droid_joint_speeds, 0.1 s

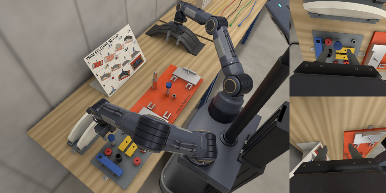R joints 28 54 0 36 5 93 -119, 575 -438 161, -1 43 -90, -100 0 1, 70. L joints 30 28 22 95 -35 59 8, 467 342 144, 0 0 -100, 0 -100 0, 60. Torso joints 579. Base. Camera 62 595 1046, 35 -48 -80, -81 -58 -1

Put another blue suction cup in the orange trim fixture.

[0.00, 0.01, 0.00, -0.01, 0.00, 0.00, 0.00, 0.36, -0.01, 0.18, -0.10, 0.08, -0.12, -0.25, 0.09, 0.46, 0.000, 0.000, 0.000, 0.00]
